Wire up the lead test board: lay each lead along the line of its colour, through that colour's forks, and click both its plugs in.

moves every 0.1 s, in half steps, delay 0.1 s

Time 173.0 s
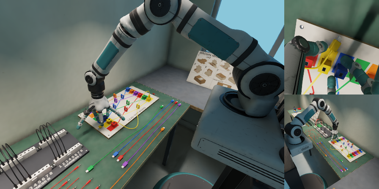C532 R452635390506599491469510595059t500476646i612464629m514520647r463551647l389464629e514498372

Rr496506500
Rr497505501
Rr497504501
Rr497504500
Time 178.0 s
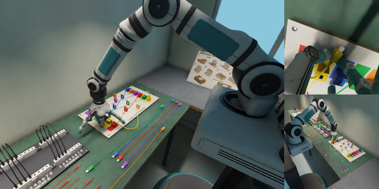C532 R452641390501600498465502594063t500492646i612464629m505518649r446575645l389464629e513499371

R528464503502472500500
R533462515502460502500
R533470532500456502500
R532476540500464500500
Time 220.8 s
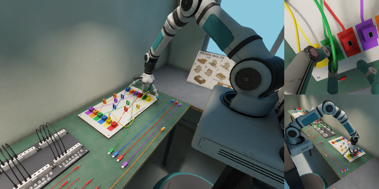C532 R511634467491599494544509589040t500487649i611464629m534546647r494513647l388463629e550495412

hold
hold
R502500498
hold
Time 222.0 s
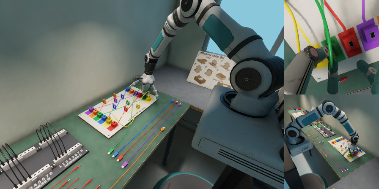C532 R511635467491599494544509589040t500487649i611464629m534546647r494513647l388463629e550495413

hold
R500506498
R500508498
hold
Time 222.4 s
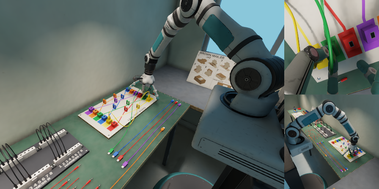C532 R511635467491599494544509589040t500487649i611464629m534546647r494513647l388463629e550495413

hold
R502502498
R502500500
hold
hold
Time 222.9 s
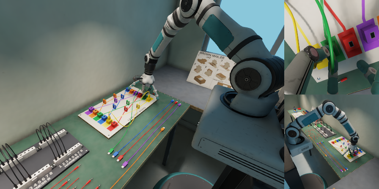C532 R511635467491599494544509589040t500487649i611464629m534546647r494513647l388463629e550495413

Rt500497499m493490500r496505500
Rt500490499m496495503r496506500
Rt500490499m496495503r496506500
Rt500490498m495494502r495506499
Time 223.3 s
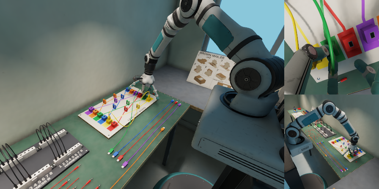C532 R511635467491599494544509589040t500484648i611464629m530541647r492515646l388463629e550496413

Rt500494499m494491500r496502500
Rt500499500m493490500
Rt500502500m493490499r499499501
Rt500503500m493491499
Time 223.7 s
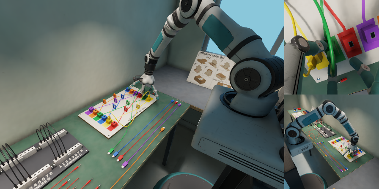C532 R511635467491599494544509589044t500474647i611464629m524533649r487520646l388463629e550496413

Rm493490498r500499500
Rm493491498r500499500
hold
Rm497496499
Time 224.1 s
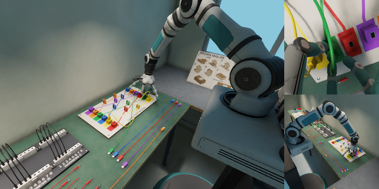C532 R511635467491599494544509589033t500477647i611464629m516522648r487519647l388463629e550496413

hold
R500492498
R500488498
R500484500507500491500
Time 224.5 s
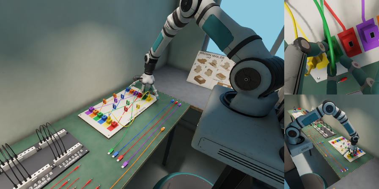C532 R511635467491599494544509589029t500477647i611464629m513518647r487518647l388463629e550495413

R500480500512500481500
R498478500
R500482500502500496500
R502488500
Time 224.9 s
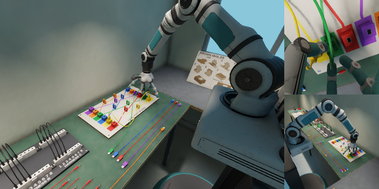C532 R511631467499600500545501590029t500477647i611464629m513518647r487518647l388463629e548493410

R502494500
hold
hold
Rt500503500i501500500m499498500r501498500l499500500
Rt500506500m497496500r503495500
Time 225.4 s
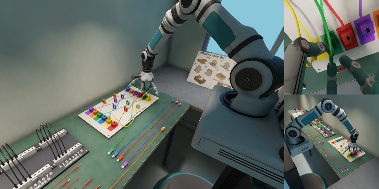C532 R511630468500600500544501590029t500477647i611463629m513518647r487518647l388463629e548492409

Rt500509500i501500500m495493500r505493500
Rm494492500r503495500
Rt500506499m497495499r504495499
Rt500502499m499499499r501498499
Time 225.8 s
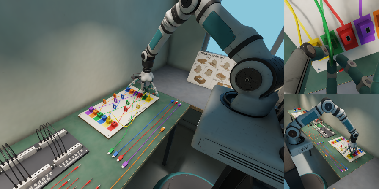C532 R511630468499600500544501590013t500486647i613463629m508512647r491512647l387463629e548492409

Rt500510494i497501502m495493495r506492495l502501501
Rt500501500i499500500m499499500r501499500l501500500
Rt500503499i500500501m498498499r502498499
Rt500514491i499501502m491490492r509489492l502501502
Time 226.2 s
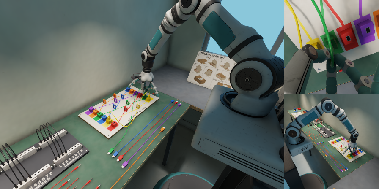C532 R511630468499600500544501590005t500491645i611464630m507508645r493509646l389464630e548492409

Rt500527479i497501503m484480482r516479481l503501503
Rt500525479i494502505m485481482l506502505
R500498498t500520485i494502505m490489489r512483486l506502505
R502500498t500516489i494502505m492493493r510486490l506502505
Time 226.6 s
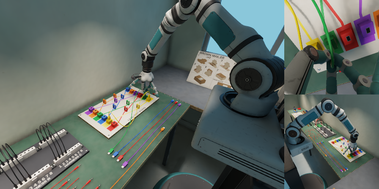C532 R511630468499600500544501590000t500493644i607465634m504502642r494508645l393465633e548492409

Rt500512492i494502505m494495495r508489492l506502504
R502504498t500508495i494502504m496498498r506492495l506502504
R502510498t500504497i494502504m498501500r504495497l506502504
R502516496t500501500i497501502m500504502r502498499l505502503
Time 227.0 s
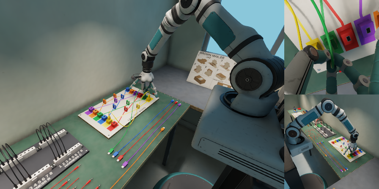C532 R511631468499600500544500590000t500493644i600468639m505503642r494508645l400467639e548492410

R503522494l501500501
R503526494i502499498l497499499
R505526494t500502499i503499498m498501500r502497498l496499498
R505526494t500503499m497499499r503496498l497499498
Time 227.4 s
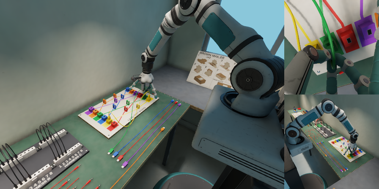C532 R511632468499600500544500590001t500493644i599468640m506506644r494509645l400467639e547493410

R507526495t500503498m497498498r503495498
Rt500504498i501500499r504494498
Rm496497497r504494497
R505522494t500505498r504494497
R504512496t500500499i503499498m499501499r502497498l497499498
R502500500t500491502i507497494m504507502r497504501l493498494
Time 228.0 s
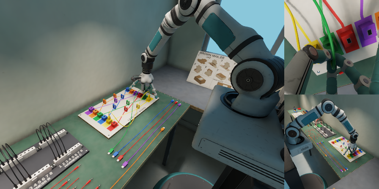C532 R511632468499600501544500590001t500493643i602467638m506505644r494509645l398467638e547494410

R502498500t500486503i510497492m507512503r493509502l490497492
Rt500486503i508497493r493510502l492497493
R502496498t500492502r495507502
R502492498r498503501
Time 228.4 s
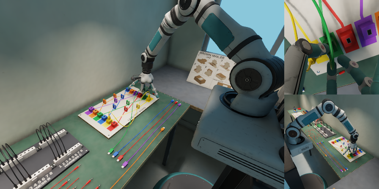C532 R511632468500600500544500590024t500479646i611464630m512516647r488516646l388464630e547494410

R502490498l498499498
R502488498l497499497
R500478498
R500464500l499500499
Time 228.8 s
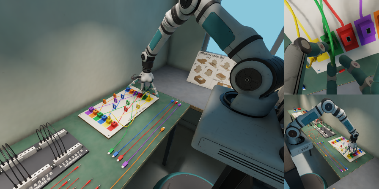C532 R511630468500600500544501590028t500477647i613463629m513517647r487518647l388463630e548493410

R500446500l498500498
R502432498
R502432498
R502442498
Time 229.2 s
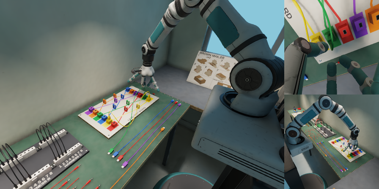C532 R511618468499600500544500590028t500477647i613463629m513517647r487518647l389464631e550486406

R502466498
hold
hold
hold
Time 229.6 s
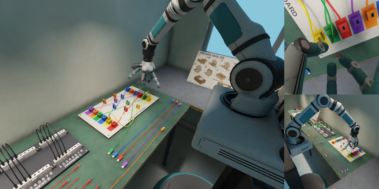C532 R511612468499600500544500590028t500477647i613463629m513517647r487518647l389464631e552482403

Rt500504500i500500499m498497500r497504500l496498496
hold
Ri499500500r497504500
Rr497504499l496499496
Rr496505500l496499496
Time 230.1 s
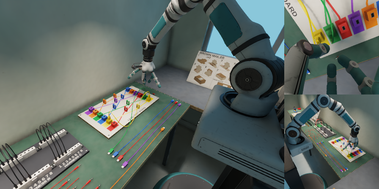C532 R511612468499600500544501590027t500481647i611464629m511515647r485521647l386463628e552482403

Rr496506500
Rr495507501
Rr495507501
Rr495507501
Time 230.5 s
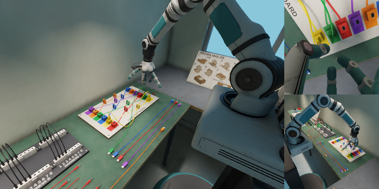C532 R511612468499600500544501590031t500481647i611464630m511515647r480528647l383462624e552482403

Rr495507501
Rr495507500
Rr495506500
R499498494r495506500
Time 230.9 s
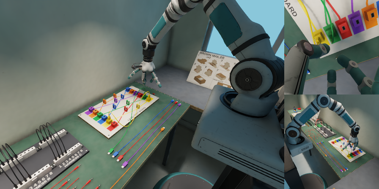C532 R511612468499600500544501590038t500481647i611464630m511515647r474536648l382462624e552482403

R491498471500492500500r495507500
R482500444500484500500r495507499
R472500419500478500500
R468500404500474500500
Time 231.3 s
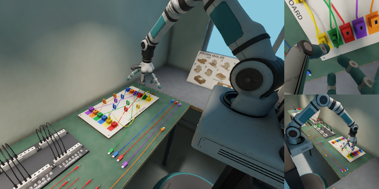C532 R509613462500600500539501592044t500481647i611464630m511515647r468543647l382462624e551480400

R464498400500470500500
R466500400498470500500
R466500400498472500500
R466500400498472500500
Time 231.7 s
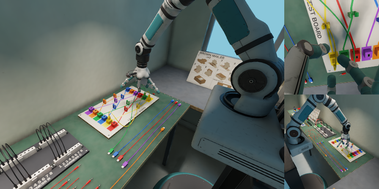C532 R501613440500600500518500598046t500481647i611464630m511515647r467546647l382462624e547474390

R466500400498470500500
R466500400498472500500
R466500400498472500500
R466500402496470500500
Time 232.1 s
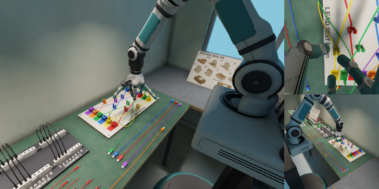C532 R493613418501600499497501600047t500481647i611464630m511515647r467546647l382462624e543471380

R466500402496470500500
R468500402498470500500
R468502400498470502500
R466508402498470502500
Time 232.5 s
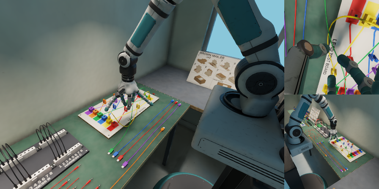C532 R485614396502600498474502597047t500481647i611464630m511515647r467546647l382462624e539469370

R468520404498470500500
R470530406498470500500
R471538411498470500500
R471544413498470500500
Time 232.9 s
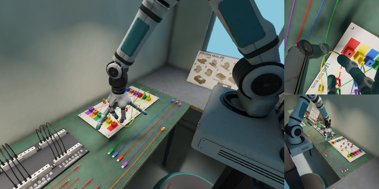C532 R478618375503600498453503588047t500481647i611464630m511515647r467546647l382462624e532472361

R476554423498472500500
R480562438498478500500
R490560465498486500500
R497552488
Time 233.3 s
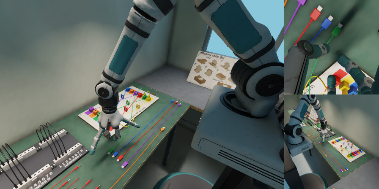C532 R472630358504600498436504576047t500481647i611464630m511515647r467546647l382462624e522480353

R502530500
R504508502500500502500
hold
hold
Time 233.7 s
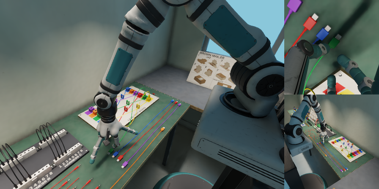C532 R471638356504600498433504575047t500481647i611464630m511515647r467546647l382462624e518485353

hold
hold
hold
R504498502
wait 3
